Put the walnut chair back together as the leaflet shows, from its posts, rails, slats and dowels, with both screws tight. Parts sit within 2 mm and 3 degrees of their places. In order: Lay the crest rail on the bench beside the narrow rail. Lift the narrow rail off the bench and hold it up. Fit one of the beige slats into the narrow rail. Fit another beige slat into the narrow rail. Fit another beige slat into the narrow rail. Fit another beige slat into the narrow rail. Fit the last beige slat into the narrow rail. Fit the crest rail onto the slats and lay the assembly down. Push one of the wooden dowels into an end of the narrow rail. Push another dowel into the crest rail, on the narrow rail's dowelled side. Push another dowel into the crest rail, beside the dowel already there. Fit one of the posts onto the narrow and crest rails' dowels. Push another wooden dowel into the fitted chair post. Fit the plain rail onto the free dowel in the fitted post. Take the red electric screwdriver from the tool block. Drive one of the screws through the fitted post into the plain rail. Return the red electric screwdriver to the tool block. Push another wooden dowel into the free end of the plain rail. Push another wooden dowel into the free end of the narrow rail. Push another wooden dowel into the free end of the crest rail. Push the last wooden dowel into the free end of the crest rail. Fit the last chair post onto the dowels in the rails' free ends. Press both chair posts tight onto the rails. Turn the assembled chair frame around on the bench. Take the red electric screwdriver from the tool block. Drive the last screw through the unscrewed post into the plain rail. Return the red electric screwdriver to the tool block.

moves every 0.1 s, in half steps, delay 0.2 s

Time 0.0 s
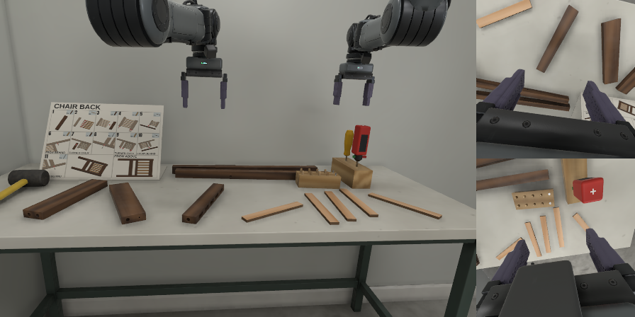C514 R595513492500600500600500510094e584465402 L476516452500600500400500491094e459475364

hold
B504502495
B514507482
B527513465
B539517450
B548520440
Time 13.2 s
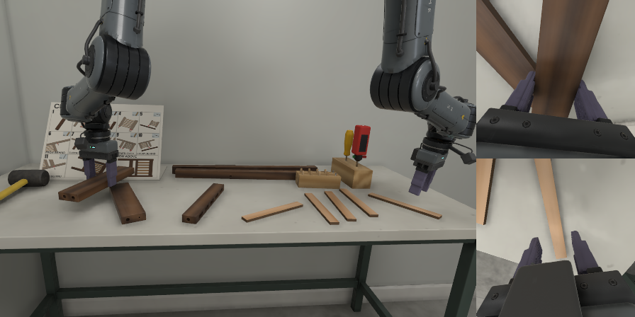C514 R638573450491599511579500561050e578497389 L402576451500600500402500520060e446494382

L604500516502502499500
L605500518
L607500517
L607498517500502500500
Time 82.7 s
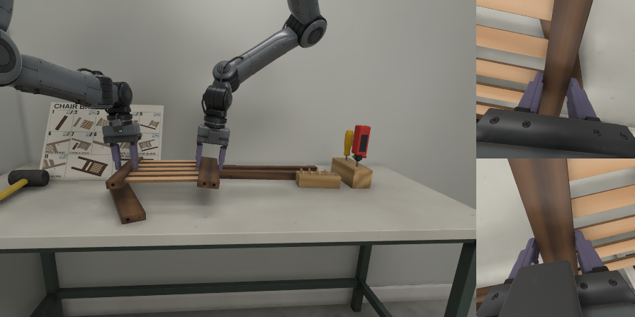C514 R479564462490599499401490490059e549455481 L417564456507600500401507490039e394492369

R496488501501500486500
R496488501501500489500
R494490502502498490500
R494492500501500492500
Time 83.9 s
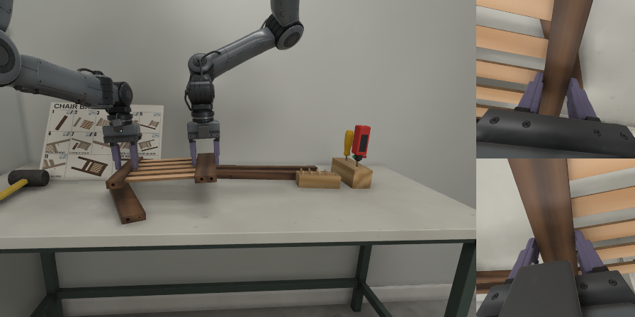C514 R476560462507600501401507490059e533457485 L417564456507600500401507490039e394493369

B500499499
B501499498
B502498496
B503497494
B503496492
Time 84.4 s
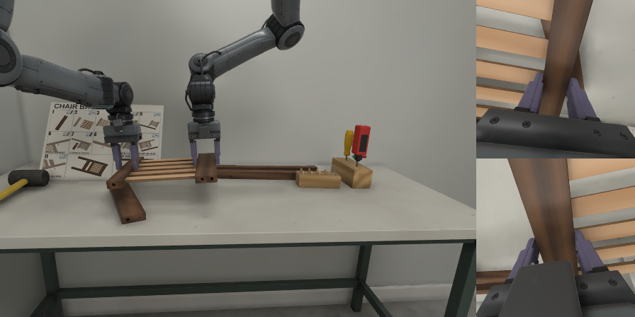C514 R477560462507600501401507490059e534457485 L418564457507600500401507490039e394493370

B503495490
B504494488
B505493487
B505493487
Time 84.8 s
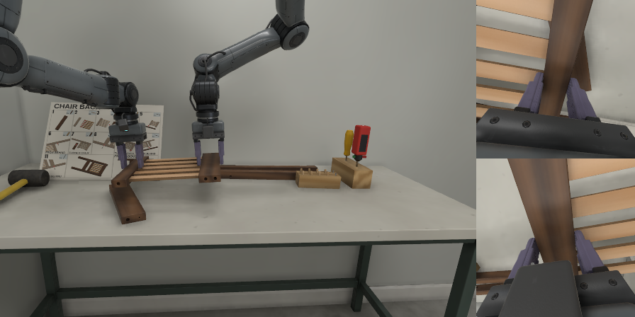C514 R480560463507600501400507493059e537457485 L421564459507600500400507493039e395493373

B505493486
B506493485
B506492484
B506491483
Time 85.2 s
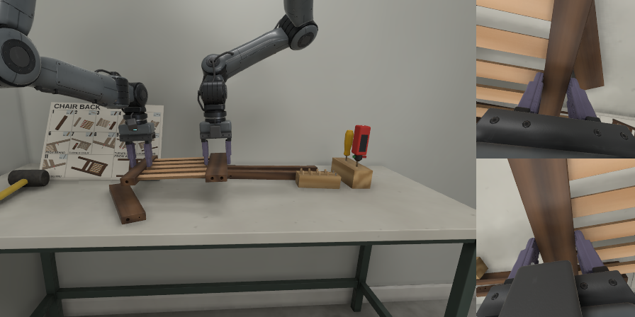C514 R486560465507600500400507497059e544457484 L427564463507600500400507497039e397493378

B506491483
B506492484
B506492485
B506492485
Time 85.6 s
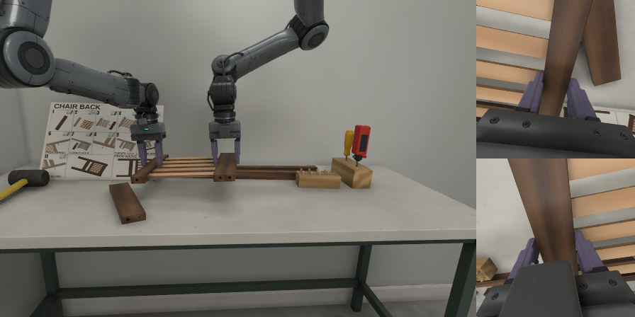C514 R493560467507600500400507502059e552457483 L434564468507600499400507502039e399493384

B506493485
B506493486
B505493487
B504494489
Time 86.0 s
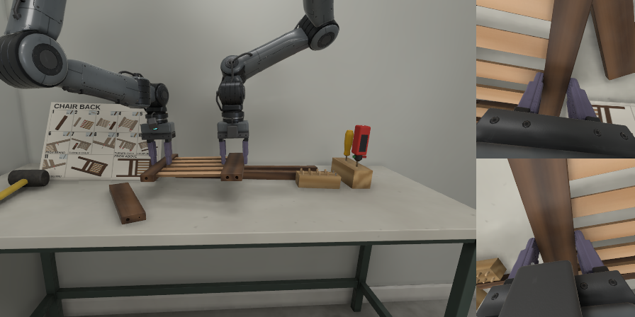C514 R500560468507600500400507507059e559457481 L440564472507600499400507507039e402493390

B503495490
B503496492
B503497493
B502498495
